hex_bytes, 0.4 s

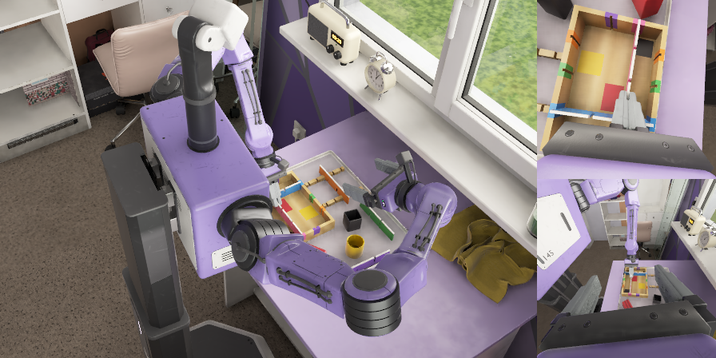R 233 1091 1029, -58 37 73, 75 -11 65, 94. L 42 1490 1302, 25 87 -42, -86 0 -51, 3. Base. Camera 2276, 1 73 68, 100 -1 0

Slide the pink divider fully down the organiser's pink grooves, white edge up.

80080080080080080000080D7FE7F4800800800FF4800800800
